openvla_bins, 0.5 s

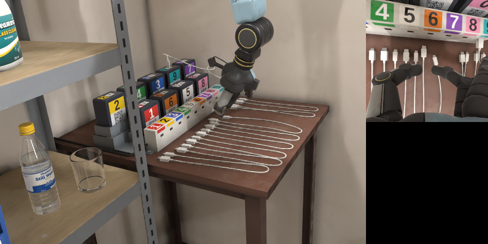R 135 -40 1237, -22 72 66, 52 -49 70, 19, tips 0 -22 157, 30 125 157, 0 20 160, -30 122 159. Base. Camera 484, -9 -92 -37

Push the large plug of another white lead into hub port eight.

111 139 159 133 127 124 31 128 128 128 128 128 128 128 128 128 128 128 128 128 128 128
